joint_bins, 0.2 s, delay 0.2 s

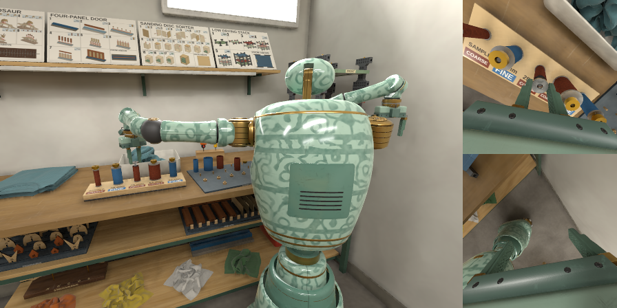R joints 111 -20 63 124 10 140 15, 319 -419 267, 0 0 -100, 0 -100 0, 110. L joints 94 103 -77 64 -131 117 -31, 261 754 139, 0 0 -100, 72 -69 0, 30. Torso joints 249. Base. Camera -737 209 445, 96 7 -26, 7 -100 -1

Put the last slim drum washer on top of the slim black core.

128 128 128 128 128 128 128 255 128 128 125 128 131 124 130 40 128 128 128 128
